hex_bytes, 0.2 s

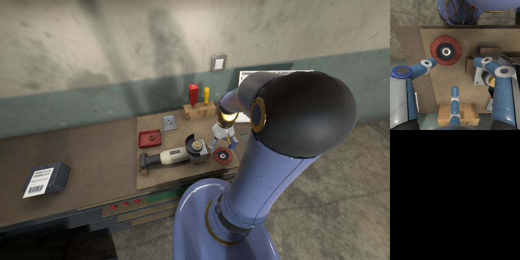R 116 577 372, -1 100 0, -96 -1 29, 80, tips 0 -48 146, 41 24 147, -41 24 146. Base. Head -14 52. Camera 697, 0 78 62, 100 0 0

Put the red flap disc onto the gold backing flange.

7DC75F86F80080080062B8007D980081D80C8007E3811800800800800800800
